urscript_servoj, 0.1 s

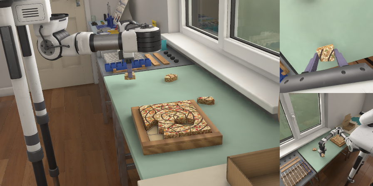R joints 29 91 -91 128 90 -88 -74, 551 216 61, 1 0 -100, -12 -99 0, 50. Torso joints 566. Base. Camera 320 -1262 542, 17 92 -37, 98 -21 -7
servoj([0.5124, 1.5928, -1.5888, 2.2390, 1.5709, -1.5439, -1.2905])
rq_move(139)
set_torso([0.566])
set_base([0.000, 0.000, 0.0000])

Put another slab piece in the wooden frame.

servoj([0.6428, 1.6088, -1.5493, 2.3059, 1.6156, -1.5598, -1.1356])
rq_move(144)
set_torso([0.573])
set_base([0.000, 0.000, -0.0001])
